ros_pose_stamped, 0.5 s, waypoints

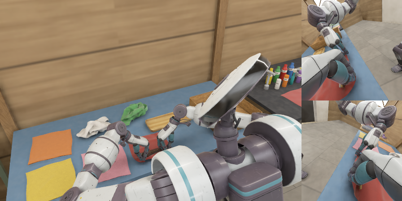R 617 -35 850, -16 0 -99, 3 100 -1, 0, tips 21 52 153, 30 63 155, 6 60 154. L 619 122 848, -15 0 -99, -1 100 0, 0, tips 20 -51 154, 29 -61 154, 4 -61 155. Base. Camera -342 420 1898, 78 -30 -55, -38 -92 -4
right_pose: {position: {x: 0.6168, y: -0.0350, z: 0.8504}, orientation: {x: -0.013, y: -0.997, z: 0.003, w: 0.079}}
right_gripper: {position: 0.0000}
right_thumb: {thumb_x: 0.0209, thumb_y: 0.0524, thumb_z: 0.1533}
right_index: {index_x: 0.0296, index_y: 0.0630, index_z: 0.1550}
right_middle: {middle_x: 0.0063, middle_y: 0.0604, middle_z: 0.1537}
left_pose: {position: {x: 0.6193, y: 0.1224, z: 0.8484}, orientation: {x: 0.003, y: -0.997, z: 0.001, w: 0.075}}
left_gripper: {position: 0.0000}
left_thumb: {thumb_x: 0.0195, thumb_y: -0.0511, thumb_z: 0.1535}
left_index: {index_x: 0.0288, index_y: -0.0615, index_z: 0.1542}
left_middle: {middle_x: 0.0038, middle_y: -0.0606, middle_z: 0.1546}
base: {forward: 0.0000, left: 0.0000, turn_left: 0.000}

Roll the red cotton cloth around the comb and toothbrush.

right_pose: {position: {x: 0.6480, y: -0.0350, z: 0.8622}, orientation: {x: 0.000, y: -0.993, z: 0.000, w: 0.117}}
right_gripper: {position: 0.0003}
right_thumb: {thumb_x: 0.0257, thumb_y: 0.0864, thumb_z: 0.1367}
right_index: {index_x: 0.0285, index_y: 0.0384, index_z: 0.1431}
right_middle: {middle_x: 0.0070, middle_y: 0.0503, middle_z: 0.1481}
left_pose: {position: {x: 0.6436, y: 0.1210, z: 0.8588}, orientation: {x: 0.013, y: -0.994, z: -0.001, w: 0.113}}
left_thumb: {thumb_x: 0.0260, thumb_y: -0.0867, thumb_z: 0.1369}
left_index: {index_x: 0.0288, index_y: -0.0399, index_z: 0.1435}
left_middle: {middle_x: 0.0066, middle_y: -0.0500, middle_z: 0.1489}
